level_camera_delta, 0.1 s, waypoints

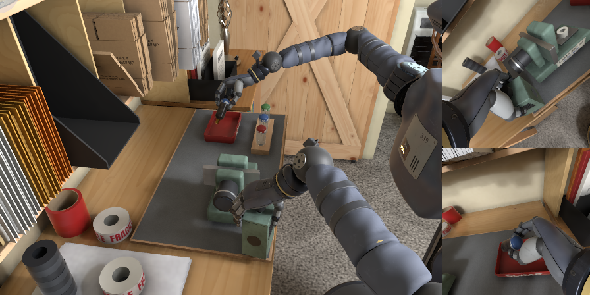R -17 628 1094, -39 67 -63, -87 -3 50, 24, tips 15 27 124, 25 67 125, 7 66 125, -10 42 56, -22 42 51. L 61 625 564, 0 100 0, 93 0 -37, 53, tips 15 -14 124, 20 -82 125, 4 -82 125, -13 -82 121, -28 -81 109. Base. Camera 751, -3 60 80, 100 4 0

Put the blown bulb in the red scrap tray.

R499504516494507500486t503524492i498487496m499488495r500500500l500499501 L500499500500500500485t502445476i500533492m500519496r501507499l502503500 B500500500
